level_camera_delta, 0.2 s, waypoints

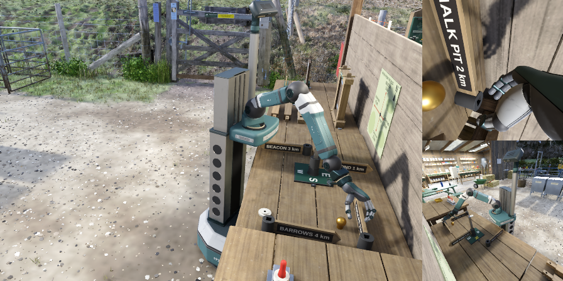R 596 826 987, -19 66 -73, 97 0 -26, 46, tips 15 16 124, 21 77 125, 4 77 125. Base. Camera 931, 0 44 90, 100 -1 0

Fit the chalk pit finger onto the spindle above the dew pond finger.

R504503498500499500499t500502500m500500500 B500500500
